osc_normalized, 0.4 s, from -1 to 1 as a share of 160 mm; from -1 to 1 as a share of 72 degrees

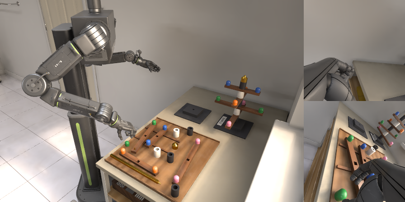R 181 -299 63, 0 0 -100, 94 35 0, 38, tips 13 14 104, 20 64 105, 5 64 105, -8 34 55, -18 33 50. L 369 259 201, 61 -61 -51, -63 -76 15, 81, tips 13 10 103, 18 -89 104, 3 -90 105, -11 -90 102, -24 -88 86. Base. Camera 257 -1151 742, 5 87 -49, 100 -6 -1

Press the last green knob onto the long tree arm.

[0.012, -0.005, -0.146, 0.005, 0.004, 0.000, 0.35, 0.000, 0.039, 0.000, 0.000, -0.044, 0.000, 0.004, -0.039, 0.000, 0.000, 0.000, 0.000, 0.000, 0.000, 0.000, 0.000, 0.000, 0.000, 0.000, 0.000, 0.000, -1.00, 0.000, 0.000, 0.000, 0.000, 0.000, 0.000, 0.000, 0.000, 0.000, 0.000, 0.000, 0.000, 0.000, 0.000, 0.000, 0.000, 0.000, 0.000]
